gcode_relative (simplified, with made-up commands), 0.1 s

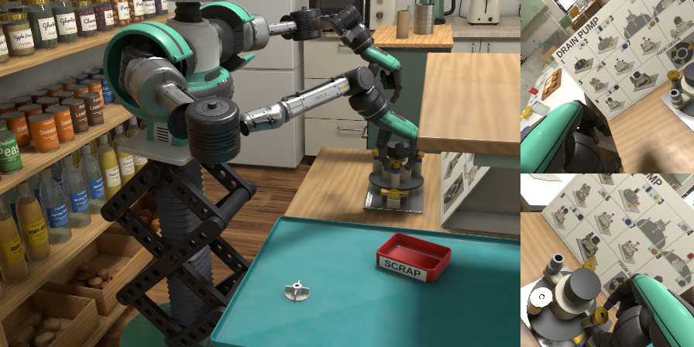R 571 -75 93, 0 -1 -100, 93 38 -1, 17, tips 15 25 124, 15 70 125, 6 43 73, -10 40 65, -21 39 58. L 500 184 172, 1 0 -100, -100 -7 -1, 18, tips 15 -23 124, 15 -70 125, 6 -44 75, -10 -40 66, -21 -39 59. Base. Camera 685 -1207 558, -33 86 -39, 94 34 -5

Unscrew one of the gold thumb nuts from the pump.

T1 G91 G1 X-0.6 Y0.1 Z0.4 A0.1 B0.2 C-9.4 S17.5
T1 M100 (ring) 0.1 0.2 1.0
T2 G91 G1 X0.0 Y0.0 Z0.0 A0.0 B0.0 C0.0 S18.2
